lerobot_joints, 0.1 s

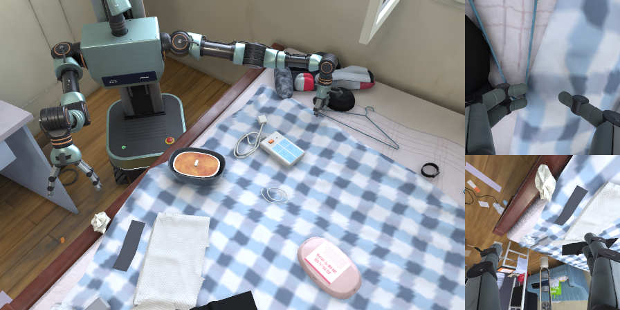R joints 78 -8 60 -5 -109 -86, 736 -168 251, 50 0 -87, 0 100 0, 126, tips 0 -75 146, 12 74 147, -12 74 147. L joints 46 73 26 56 -95 82, 353 811 27, 23 -8 -97, 74 -63 23, 44, tips 0 32 133, 12 -29 132, -12 -29 132. Torso joints 226. Camera 1536 213 1309, -62 10 -78, 18 98 -1
{"right_j1.pos": 78.2, "right_j2.pos": -7.8, "right_j3.pos": 60.2, "right_j4.pos": -5.4, "right_j5.pos": -108.6, "right_j6.pos": -85.8, "right_grip.pos": 100, "right_thumb_x.pos": 0.0, "right_thumb_y.pos": -74.9, "right_thumb_z.pos": 145.6, "right_index_x.pos": 11.5, "right_index_y.pos": 73.6, "right_index_z.pos": 146.7, "right_middle_x.pos": -11.5, "right_middle_y.pos": 73.6, "right_middle_z.pos": 146.7, "left_j1.pos": 46.2, "left_j2.pos": 73.3, "left_j3.pos": 26.4, "left_j4.pos": 56.1, "left_j5.pos": -95.2, "left_j6.pos": 81.9, "left_grip.pos": 35, "left_thumb_x.pos": 0.0, "left_thumb_y.pos": 31.7, "left_thumb_z.pos": 132.7, "left_index_x.pos": 11.5, "left_index_y.pos": -29.2, "left_index_z.pos": 132.0, "left_middle_x.pos": -11.5, "left_middle_y.pos": -29.3, "left_middle_z.pos": 132.2, "t1.pos": 226.3}

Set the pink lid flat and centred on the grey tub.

{"right_j1.pos": 78.2, "right_j2.pos": -7.8, "right_j3.pos": 60.2, "right_j4.pos": -5.4, "right_j5.pos": -108.6, "right_j6.pos": -85.8, "right_grip.pos": 100, "right_thumb_x.pos": 0.0, "right_thumb_y.pos": -74.9, "right_thumb_z.pos": 145.6, "right_index_x.pos": 11.5, "right_index_y.pos": 73.6, "right_index_z.pos": 146.8, "right_middle_x.pos": -11.5, "right_middle_y.pos": 73.6, "right_middle_z.pos": 146.8, "left_j1.pos": 45.8, "left_j2.pos": 73.8, "left_j3.pos": 28.2, "left_j4.pos": 55.1, "left_j5.pos": -96.2, "left_j6.pos": 84.9, "left_grip.pos": 25, "left_thumb_x.pos": 0.0, "left_thumb_y.pos": 28.1, "left_thumb_z.pos": 129.0, "left_index_x.pos": 11.5, "left_index_y.pos": -20.2, "left_index_z.pos": 131.0, "left_middle_x.pos": -11.5, "left_middle_y.pos": -20.3, "left_middle_z.pos": 131.2, "t1.pos": 226.4}
